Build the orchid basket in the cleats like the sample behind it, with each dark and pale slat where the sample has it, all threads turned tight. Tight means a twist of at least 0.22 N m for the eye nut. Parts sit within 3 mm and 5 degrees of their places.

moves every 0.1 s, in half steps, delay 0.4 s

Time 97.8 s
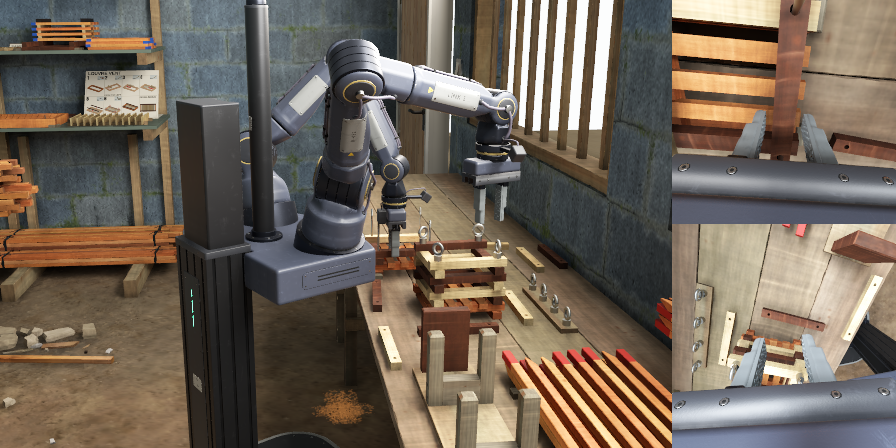C515 R579598617500600500411500455038e510520585 L537650726500600500510500400038e502520736

L497410501
L497428501
L497446501
L497474501
L499492502
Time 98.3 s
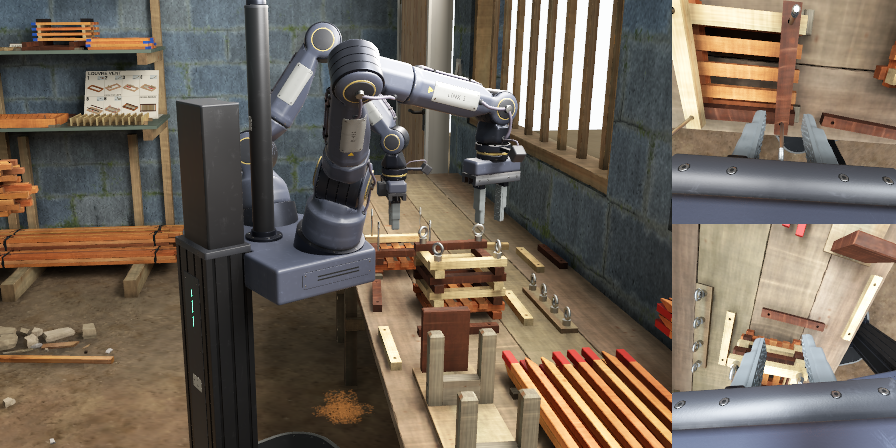C515 R579598617500600500411500455038e510520585 L537626726501600500510500401038e485508739

hold
hold
L497500501
hold
B500501498
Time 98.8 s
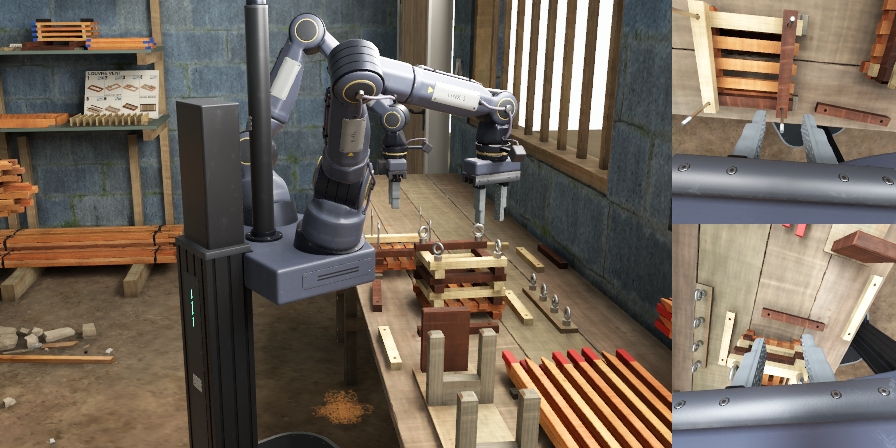C515 R579598617500600500411500455038e510520585 L537617726500600500510500400038e480506740

B499503494
B498507487
B497511480
B497514474
B496517467
B495520461
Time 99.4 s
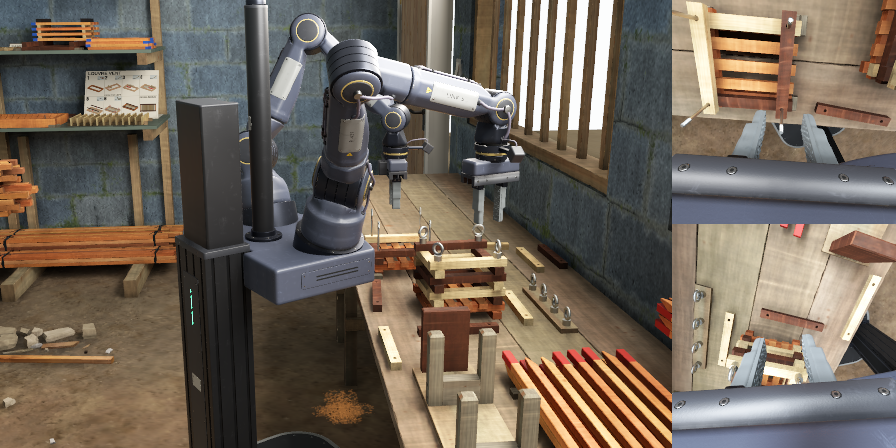C515 R577598615500600500410500456038e507520585 L537617726500600500508500400038e480506740

B494524455
B494527449
B494530444
B493533439
B493534436
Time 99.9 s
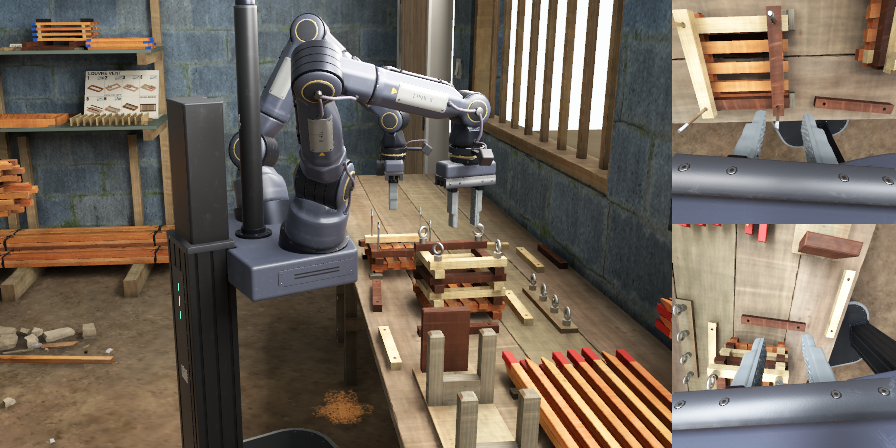C515 R560598607500600500405500469038e487520587 L535617722500600500495500400038e481506744

B493536431
B493538428
B492541423
B492542421
B491543420
